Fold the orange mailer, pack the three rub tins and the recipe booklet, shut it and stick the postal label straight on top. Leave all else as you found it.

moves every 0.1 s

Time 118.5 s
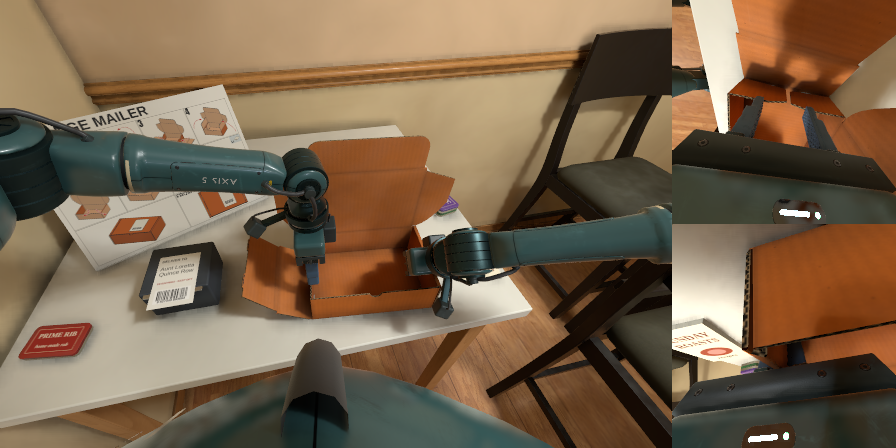C546 R546628343494585553401500489009e612546293 L490615332500600500490500600056e423539307 E497546

hold
R499517500500501500510
R499519500
hold
R499517501501501499489
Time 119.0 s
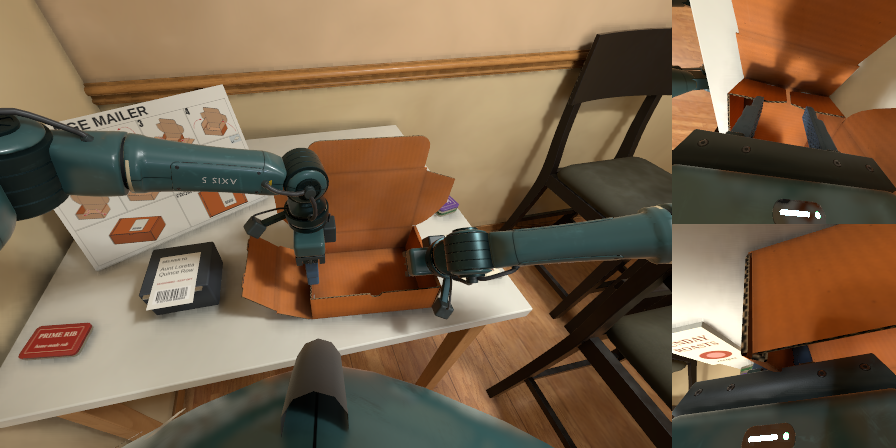C546 R546629343493585551401499489018e612546293 L490615332500600500490500600056e423539307 E497546

hold
R500516502502501499500
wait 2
R500516502502501499497
R500516502502501499497
R500516502502501499497
R500516502502501499497
R500516502502501499497
R500518502502501499497
R500519502502501499497
R500520502502501499497
R500520502502501499497
R500520502502501499497
R500520502502501499497
R500518502
R500510502
R500501501
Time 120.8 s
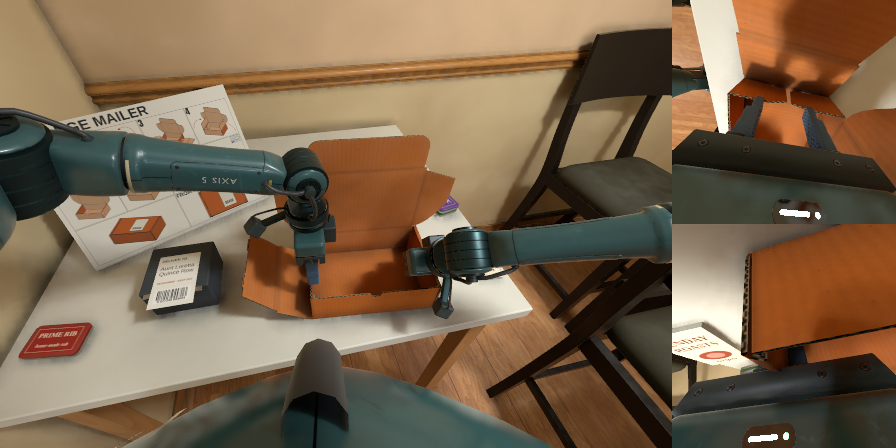C546 R546629343493586551401499489011e612546293 L491615331500600499490501600056e423538307 E497546

R500495502502501499506
R499492502502500500504
R499493502
hold
R500499501 L500509502
